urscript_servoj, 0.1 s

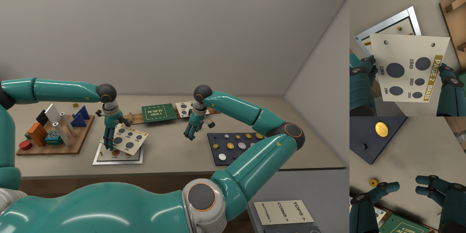R joints 109 90 -68 117 -77 91 95, 459 -287 73, 0 0 -100, -74 67 0, 29, tips 0 -24 129, 12 23 131, -12 22 130. L joints 135 57 -93 109 -70 78 52, 457 66 67, -2 -2 -100, 90 -43 -1, 126, tips 0 74 146, 12 -70 147, -12 -70 147. Torso joints 353. Base. Camera -30 -130 651, 72 -8 -68, -6 -100 6
servoj([1.8993, 1.5778, -1.1845, 2.0373, -1.3439, 1.5843, 1.6593]) # right
rq_move(195) # right
set_thumb([0.000, -0.024, 0.129]) # right
set_index([0.012, 0.023, 0.131]) # right
set_middle([-0.012, 0.022, 0.130]) # right
servoj([2.3572, 0.9936, -1.6173, 1.9074, -1.2271, 1.3554, 0.9104]) # left
rq_move(0) # left
set_thumb([0.000, 0.074, 0.146]) # left
set_index([0.012, -0.070, 0.147]) # left
set_middle([-0.012, -0.070, 0.147]) # left
set_torso([0.353])
set_base([0.000, 0.000, 0.0000])

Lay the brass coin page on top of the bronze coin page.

rq_move(196) # right
set_middle([-0.012, 0.022, 0.131]) # right
servoj([2.3845, 1.0194, -1.6447, 1.9892, -1.2218, 1.3093, 1.2227]) # left
rq_move(28) # left
set_thumb([0.000, 0.044, 0.152]) # left
set_index([0.012, -0.048, 0.151]) # left
set_middle([-0.012, -0.048, 0.151]) # left
set_base([0.000, 0.000, 0.0001])
